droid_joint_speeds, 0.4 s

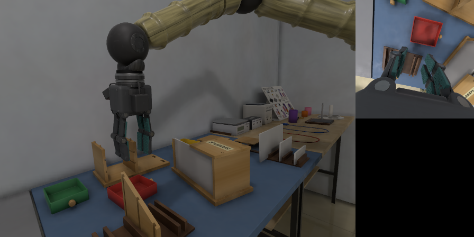R joints 117 -6 55 80 -58 -63 93, 744 253 169, 7 -3 -100, -39 -92 0, 45. Torso joints 619. Base. Camera 450 597 306, 44 -88 -16, -90 -44 -5

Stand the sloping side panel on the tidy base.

[0.03, -0.23, 0.06, 0.06, 0.01, 0.05, 0.23, 0.59, -0.002, 0.000, 0.000, 0.000]
